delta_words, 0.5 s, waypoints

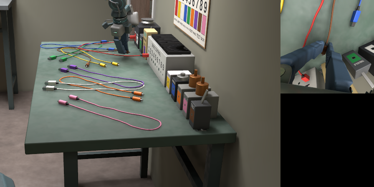R -53 486 1791, 13 96 27, 39 -30 87, 11. Base. Camera 520, 1 36 93, 100 -4 0

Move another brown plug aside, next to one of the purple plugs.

R left 60 up 40 near 60 tipnear 2 cw 8 tipleft 2 close 11 B500500500
